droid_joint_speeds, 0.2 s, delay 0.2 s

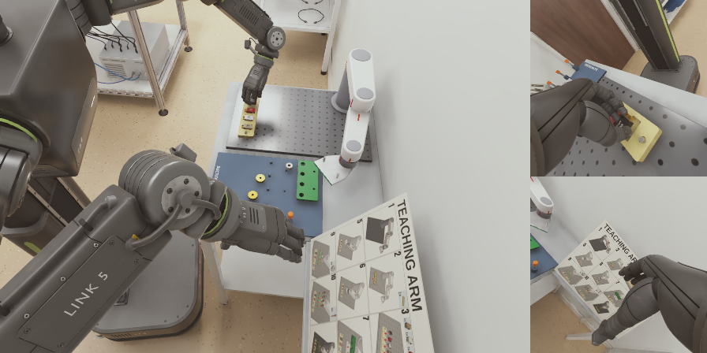R joints 146 79 -128 129 80 -73 50, 444 -300 355, 0 0 -100, 100 0 0, 81, tips 13 -10 103, 18 89 104, 3 90 105, -11 90 102, -24 88 86. L joints 90 41 -145 57 161 -75 -138, 470 341 47, -5 -2 -100, 53 84 -4, 13, tips 12 -25 104, 20 -52 105, 5 -49 105, -9 -36 47, -18 -35 43. Torso joints 768. Base. Camera 422 -497 807, 7 57 -82, 100 -9 2

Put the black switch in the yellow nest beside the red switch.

[0.00, 0.00, 0.00, 0.01, 0.00, -0.01, 0.00, 0.00, 0.000, 0.000, 0.000, 0.000, 0.000, 0.000, 0.000, 0.000, 0.000, 0.000, 0.000, 0.000, 0.000, 0.000, 0.000, 0.05, 0.09, -0.01, 0.13, -0.07, 0.05, 0.02, 1.00, 0.000, 0.000, 0.000, 0.000, 0.000, 0.000, 0.000, 0.000, 0.000, 0.000, 0.000, 0.000, 0.000, 0.000, 0.000, 0.000, 0.003, 0.014, -0.07]
